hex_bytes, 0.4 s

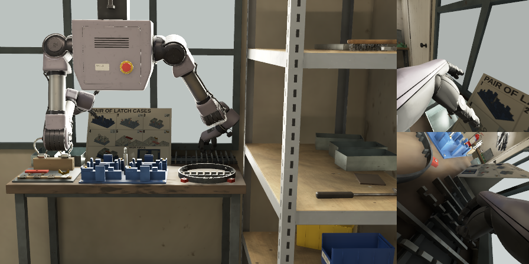R 49 540 2385, -7 94 34, -100 -4 -8, 11, tips 15 34 124, 22 60 125, 5 59 125, -11 40 66, -27 38 59. L -535 333 2292, 21 61 76, 88 22 -42, 96, tips 15 12 123, 26 -105 124, 5 -106 125, -16 -106 122, -40 -102 103. Base. Camera 589, 0 18 98, 100 -1 0

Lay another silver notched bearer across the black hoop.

8327F48AA800800800E32800800800800800800800800800800800800800800800800800800800800800000800800800800800800800800800800800800800800800800800800
